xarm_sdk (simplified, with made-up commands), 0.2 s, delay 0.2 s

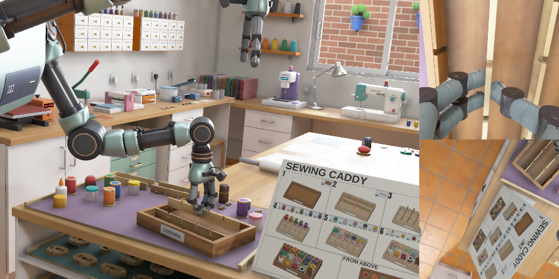R 624 2 1374, 0 0 -100, 0 100 0, 126, tips 0 -75 146, 12 74 147, -12 74 147. L 547 286 916, 7 4 -100, -66 -74 -7, 0, tips 0 7 145, 12 -9 146, -12 -9 146. Base. Camera 513 -1154 1436, 3 98 -21, 100 -1 7
right.set_servo_cartesian([624.4, 2.3, 1373.6, -179.9, -0.2, 180.0])
right.set_gripper_position(850)
right.move_thumb(0.0, -74.9, 145.6)
right.move_index(11.5, 73.6, 146.7)
right.move_middle(-11.5, 73.6, 146.7)
left.set_servo_cartesian([547.3, 285.5, 915.9, -175.8, -1.4, -41.9])
left.set_gripper_position(0)
left.move_thumb(0.0, 7.4, 144.8)
left.move_index(11.5, -8.7, 145.9)
left.move_middle(-11.5, -8.9, 146.1)
base.move(0.0, 0.0, 0.0)

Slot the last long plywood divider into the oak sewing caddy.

right.set_servo_cartesian([624.0, 2.7, 1373.7, -179.9, -0.1, 180.0])
left.set_servo_cartesian([548.2, 288.5, 913.8, -176.0, -0.3, -41.5])
left.move_thumb(0.0, -11.2, 135.1)
left.move_index(11.5, 6.9, 138.6)
left.move_middle(-11.5, 6.9, 138.7)
base.move(0.0, 0.1, 0.0)
